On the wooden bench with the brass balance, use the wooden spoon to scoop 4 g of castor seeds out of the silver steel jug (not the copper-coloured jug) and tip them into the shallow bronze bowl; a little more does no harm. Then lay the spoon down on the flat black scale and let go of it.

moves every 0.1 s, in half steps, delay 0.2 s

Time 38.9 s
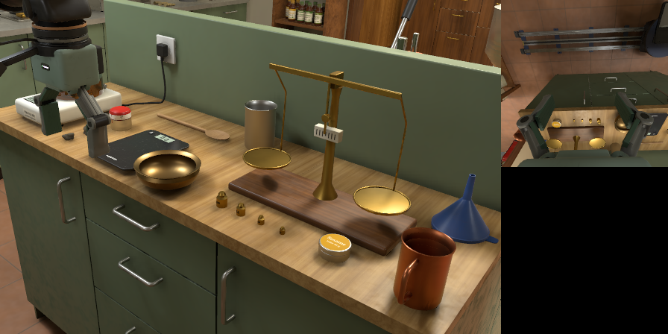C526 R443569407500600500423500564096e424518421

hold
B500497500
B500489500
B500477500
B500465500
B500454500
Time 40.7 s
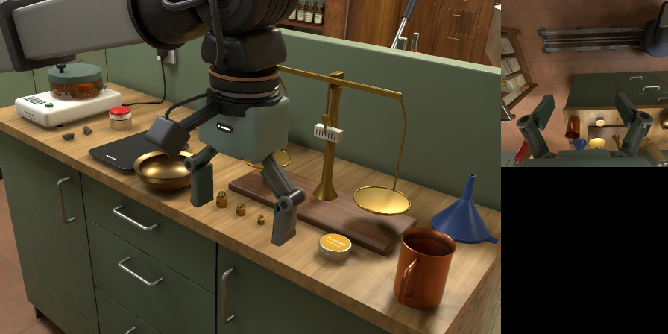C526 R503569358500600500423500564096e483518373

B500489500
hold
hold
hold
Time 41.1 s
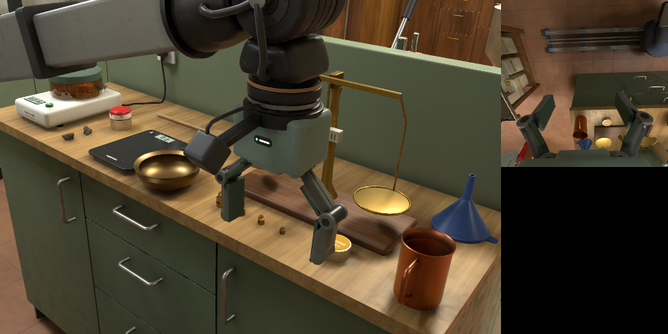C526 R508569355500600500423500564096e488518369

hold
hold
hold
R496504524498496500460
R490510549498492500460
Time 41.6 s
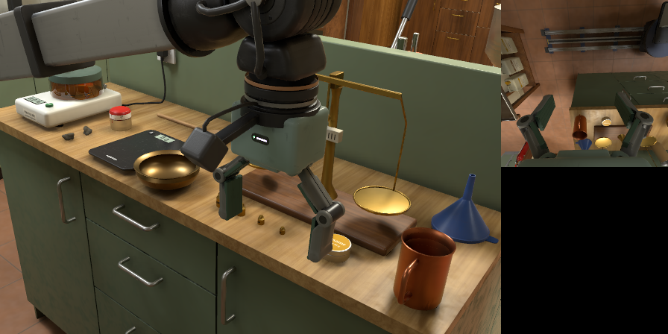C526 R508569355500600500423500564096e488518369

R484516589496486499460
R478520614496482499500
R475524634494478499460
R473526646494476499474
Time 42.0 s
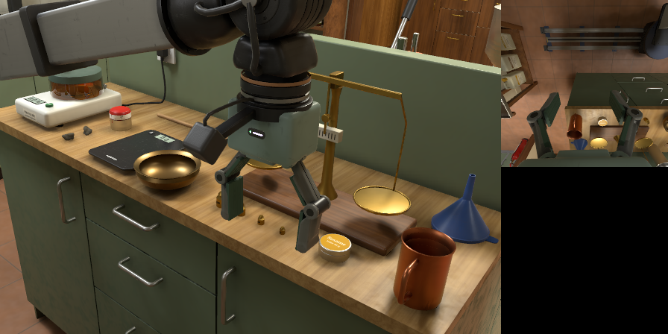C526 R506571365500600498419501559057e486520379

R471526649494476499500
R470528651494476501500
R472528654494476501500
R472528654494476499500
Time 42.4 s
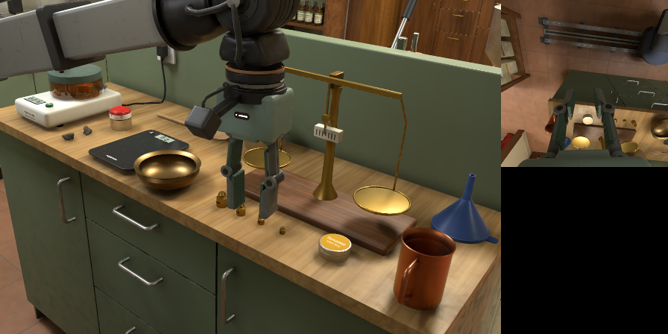C526 R502575387501600495413503549032e480524401

R472528652494476499500
R470526651494476499500
R470528651494474499500
R472528652494474499500
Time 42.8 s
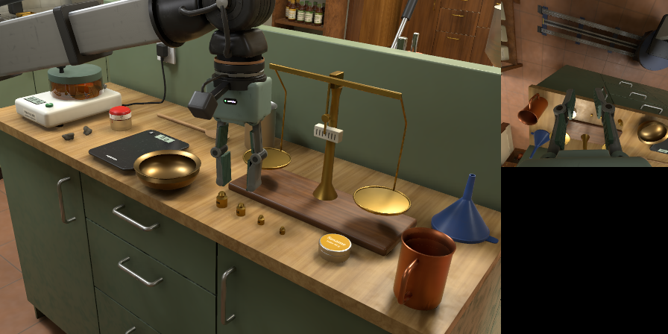C526 R497579413502600491407505535032e474528424

R472528652494474499500
R472528652494476499500
R472528654494476499500
R470528653494476499500
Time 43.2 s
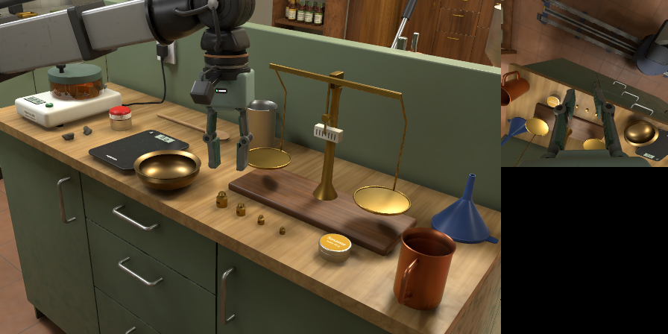C526 R493584436504599488403507522032e468533446

R470526651494476499500
R472526652494476499500
R472526652494476499500
R472528652494476501500
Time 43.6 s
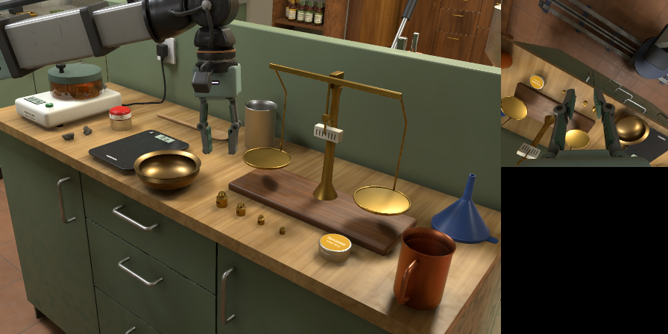C526 R489587456506599485401508511032e461537468

R472528652494474501500
R472528654494474499500
R470528651494474499500
R470528653494476499500
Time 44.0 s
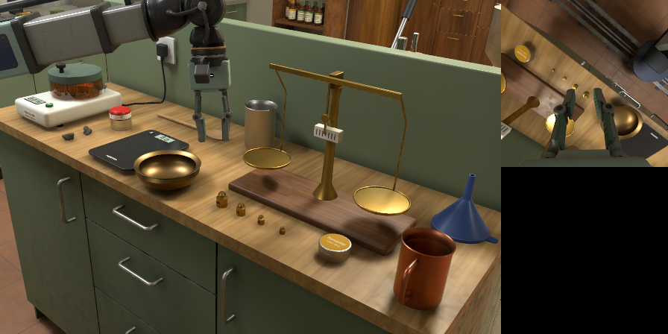C526 R485591480508598482400508498032e456541489

R470528651494476499500
R472526652494476499500
R472526652496476499500
R472526654496476499500
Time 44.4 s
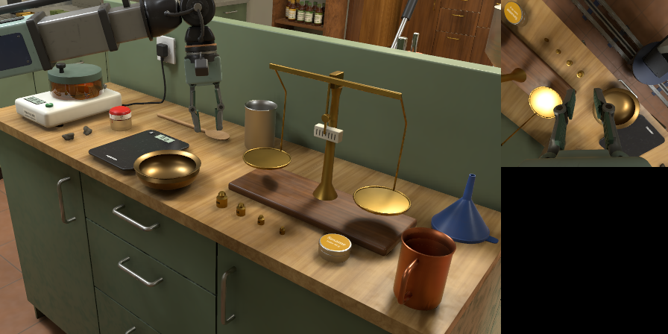C526 R480596505511597480402508483032e450545509

R472528654496476501500
R472528652494474501500
R472528652494474499500
R472528652494474499500
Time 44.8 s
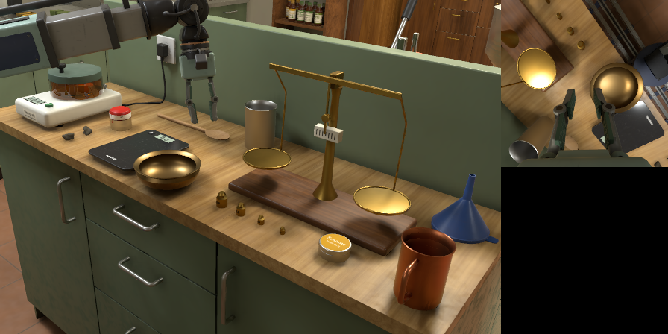C526 R476600529514597478405507470032e446549529

R472528654494476499500
R472528654494476499500
R472526654494476499500
R470526653494476499500
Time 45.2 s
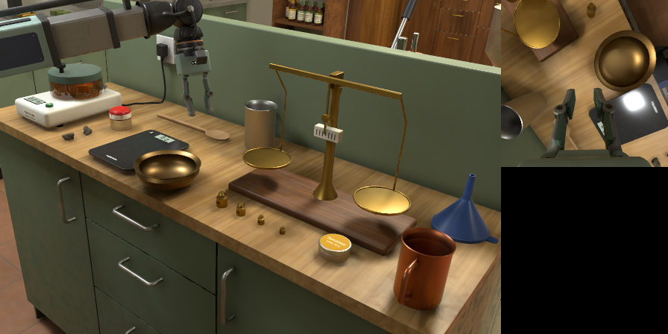C526 R472604549517596477409506459032e441553550

R470528651494476501500
R472528654496476501500
R472528654496474501500
R472528654496474499500
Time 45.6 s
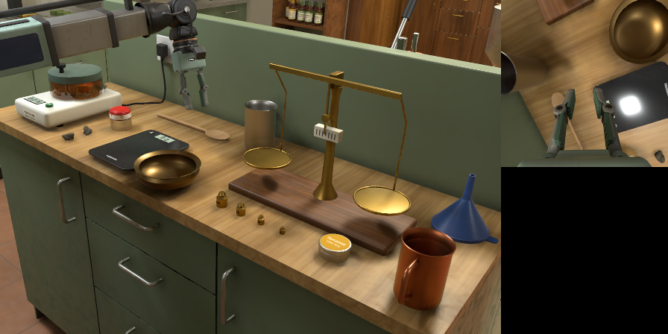C526 R467608575521595476416505447032e437556571

R472530652494474499500
R473536648494474499500
R476552626492470499500
R481572598492468499500
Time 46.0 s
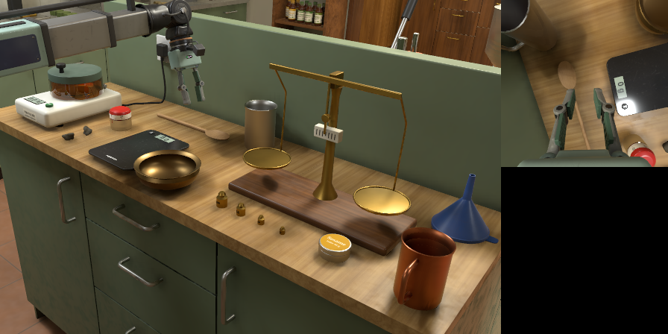C526 R464612595524594476423503437032e433561591

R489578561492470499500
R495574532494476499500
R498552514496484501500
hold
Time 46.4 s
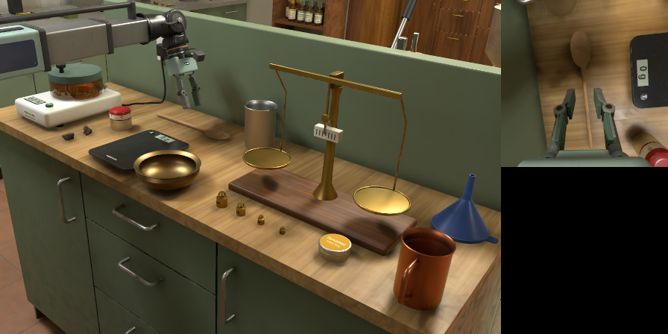C526 R461624608529593476434500425032e429570603

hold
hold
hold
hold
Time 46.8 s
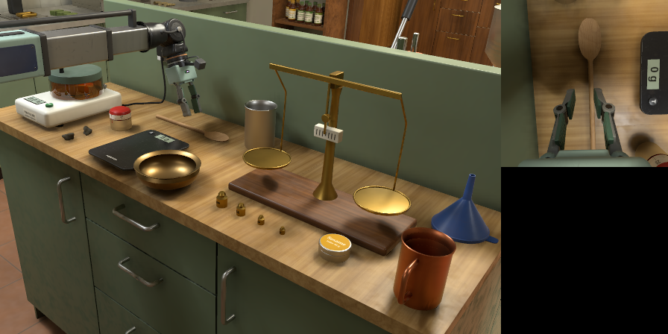C526 R461627608529593476436499423032e429574603

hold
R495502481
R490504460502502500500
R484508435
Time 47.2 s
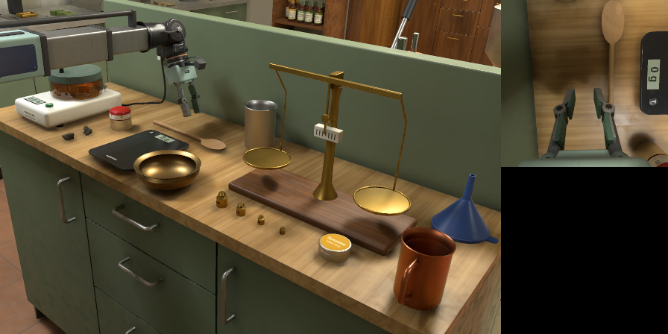C526 R461627607529593476436499423032e429574603

R482510420502504498500
R482510422500504498500
R484508435
R489504456
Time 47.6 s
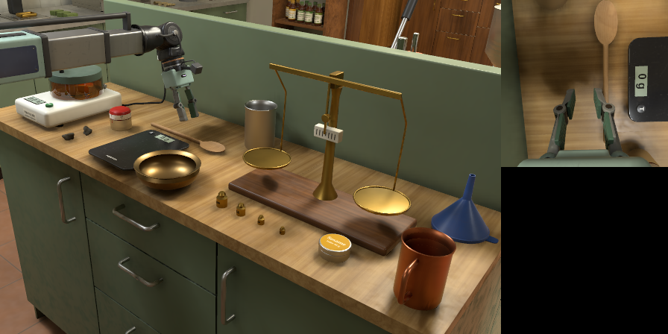C526 R459628597529593476435501424032e426575593

R495502477500502500500
hold
hold
hold
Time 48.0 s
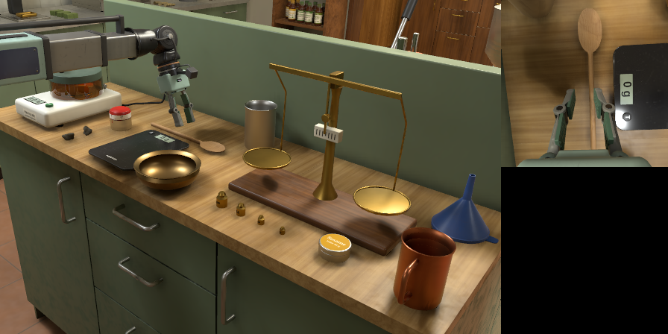C526 R458629592529593476434501425032e424575588

R497512483
R495524469500498502500
R493538467
R496542475
R498542488
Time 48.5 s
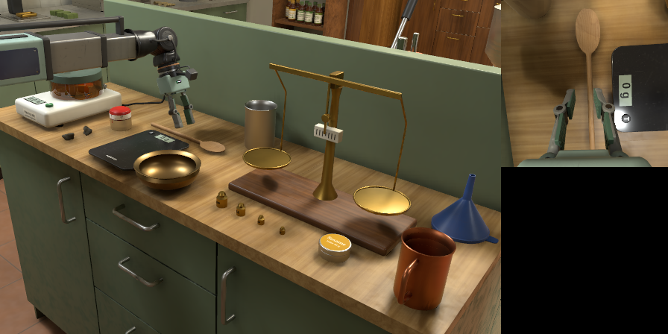C526 R457631589528593476434500425032e424577585

R499536494
R498526498
hold
R500510500
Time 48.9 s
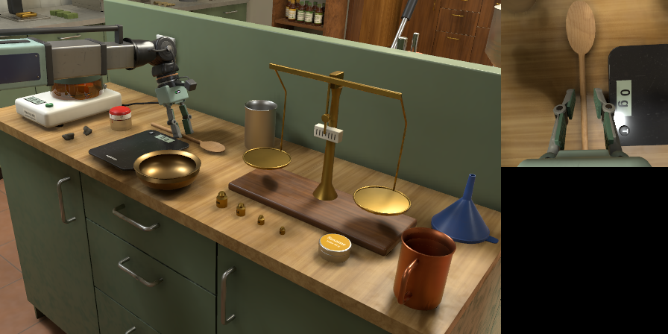C526 R457637587528593476435500424032e424582583

hold
hold
R500506500500500500490
R500502500500500500490
R500502500500500500490
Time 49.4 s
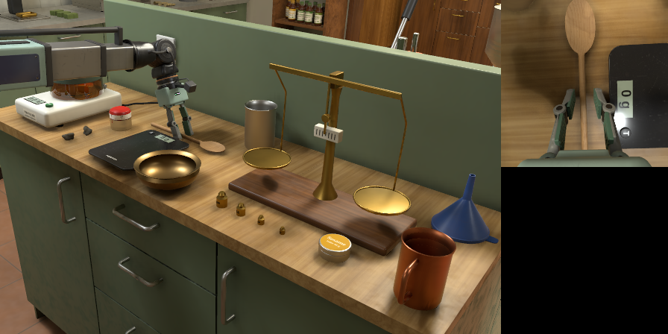C526 R457637587528593476435500424032e424582583

R502502500500500500477
hold
R502498500
R504480501502500500500
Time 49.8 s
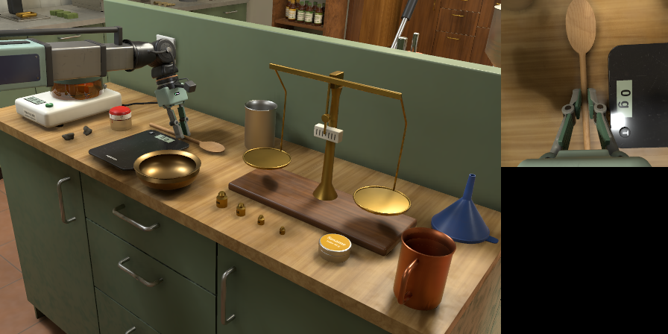C526 R457637587528593476435500424010e423582583

R506456503504502503500
R513422506509502505500
R521396511515504510500
R530378515518504515500
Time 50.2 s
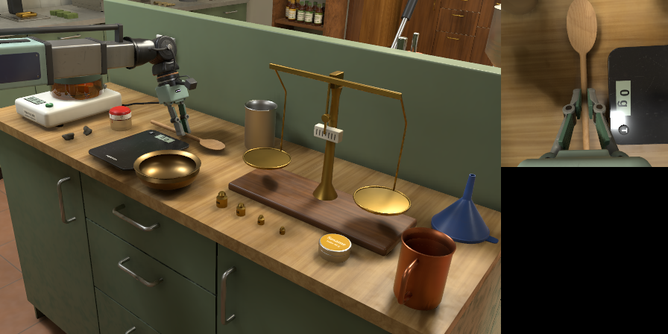C526 R458630588526594478434501425010e425577583

R538366516522506518500
R546364515525506522500
R554364517526508526500
R560364515528506529500
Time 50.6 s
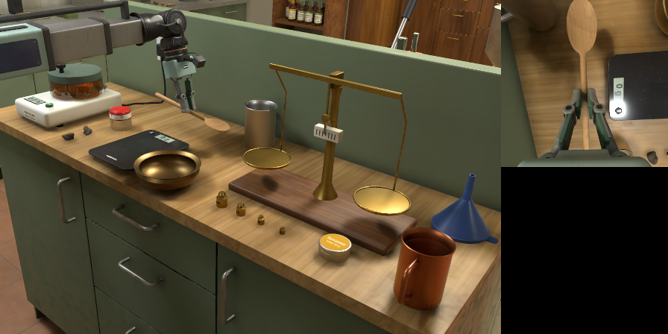C526 R463610590517598488432503427010e434559581

R564366518530506531500
R570372517532506531500
R578382518533506534500
R586406519535506534500
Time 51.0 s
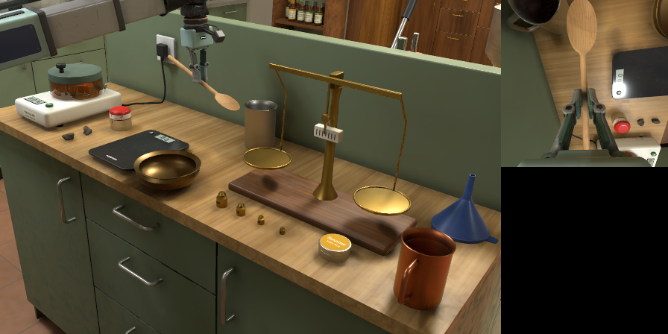C526 R472592592503600501429503430010e451540577

R592430520535504534500
R586454519532502531500
R574470516526502526500
R551482510
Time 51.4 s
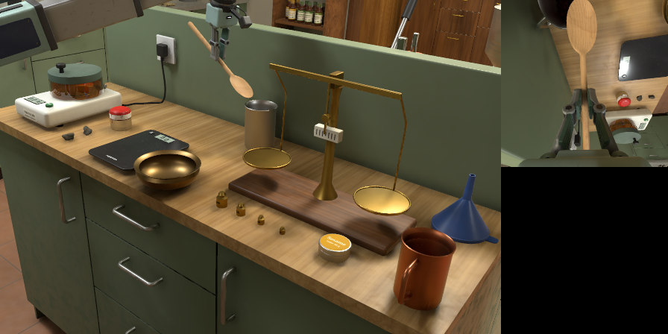C526 R485580596485597519427503432010e472530572

hold
R512498502504500503500
R502500500
hold
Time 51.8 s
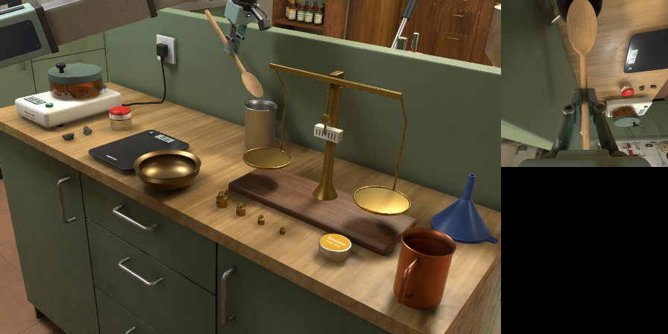C526 R491578597479594526426502432010e482530570

R500500500
R500500498502500502500
R509506493509500507500
R519514485516500515500
R526522476523500522500
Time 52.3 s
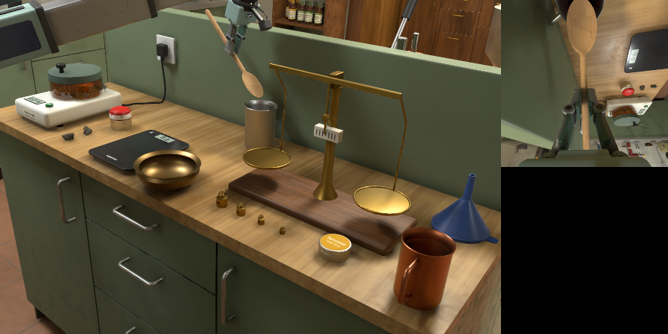C526 R492578596477593528426502432010e483530569

R531528470526500526500
R533534469528500527500
R533540469528500527500
R533546469528500527500
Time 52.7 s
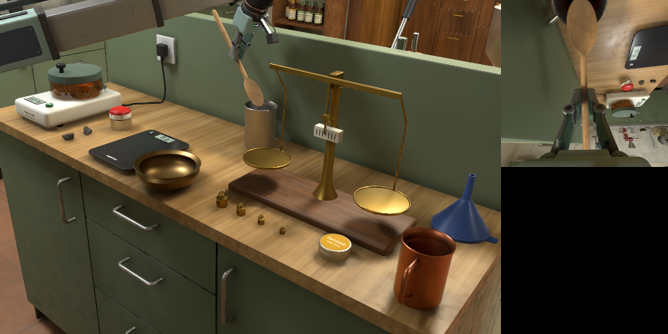C526 R496582592465585540426502433010e492537560

R534550467527500524500
R531552468525500522500
R529550470521500519500
R522550475516500515500
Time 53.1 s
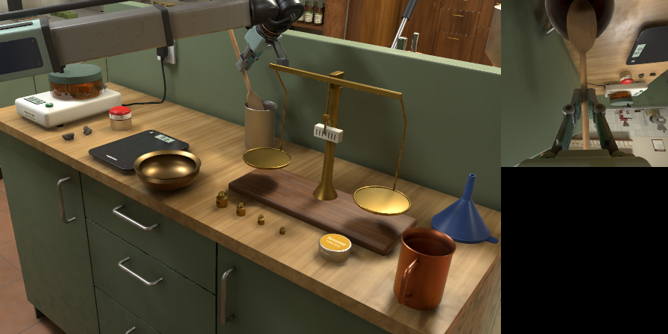C526 R501589588456574550426502433010e503549551

R517548480510500512500
R512548486
R510544489
R510538489
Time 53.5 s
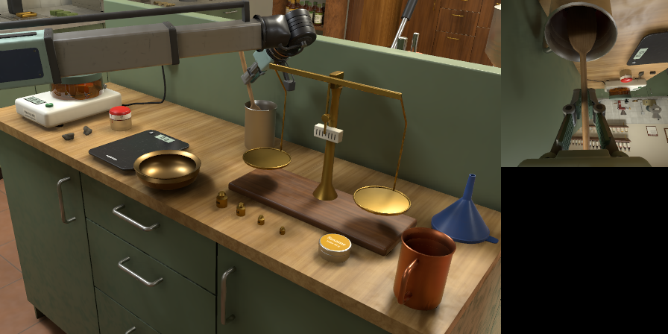C526 R504596585451567555426501433010e508559545

R509528491
R509520491497500495500
R507516495493500493500
R505512497489500490500
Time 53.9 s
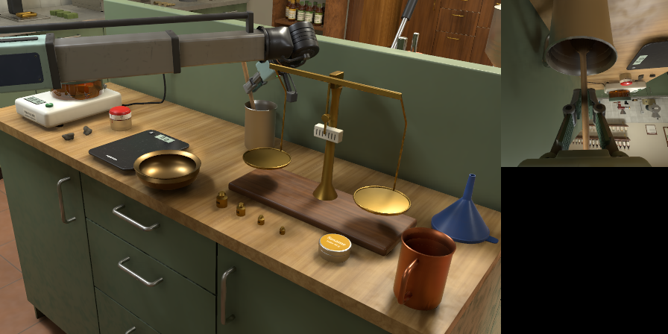C526 R505601583451567555426501433010e510564544

R502508498488500488500
R500502500488500488500
R498496500489500490500
R498488502489500490500
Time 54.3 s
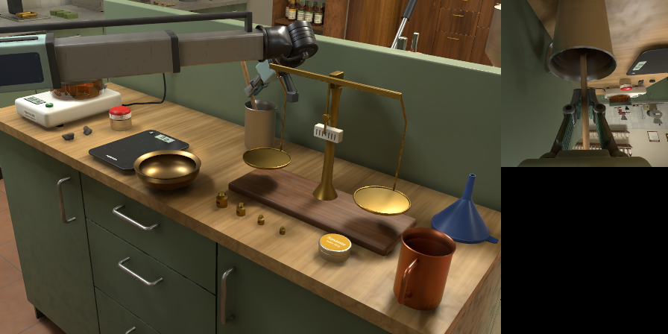C526 R506603583454572552426501433010e508563546

R495480503489500490500
R495476505489500490500
R493476507491500491500
R493478509491500491500
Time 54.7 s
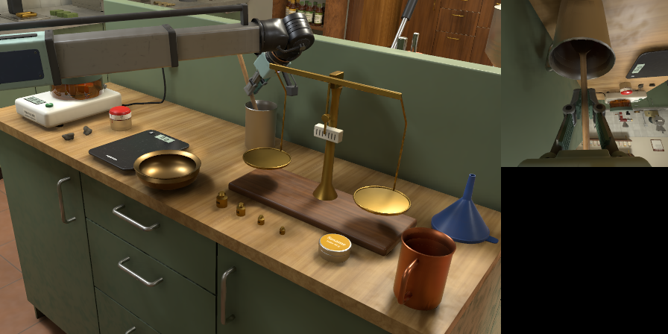C526 R505600583458577548426501433010e506558548

R491478509489500490500
R490478513488500488500
R488478514486500488500
R483482516484500485500
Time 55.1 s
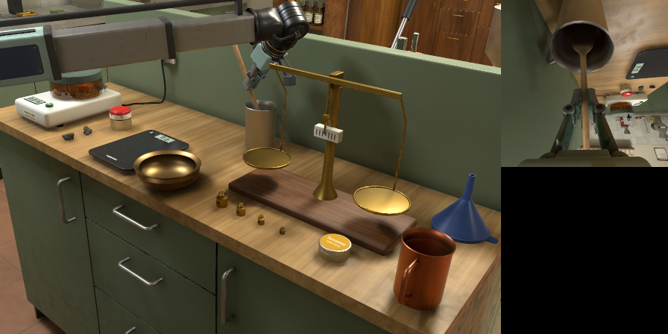C526 R504597585462582544426502433010e502553551

R481486519482500483500
R476490523479500479500
R476494525477500478500
R481498519482500483500
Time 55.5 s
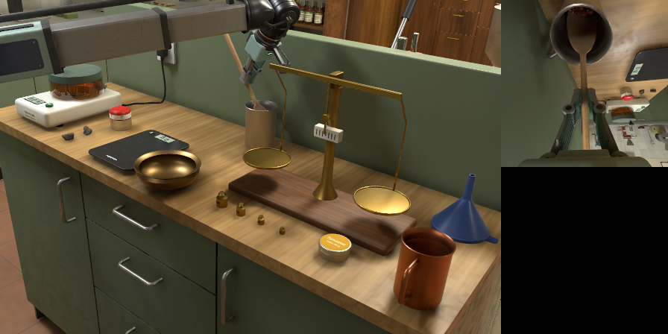C526 R501595587469588536426502432010e496548557

hold
hold
R500500502
hold
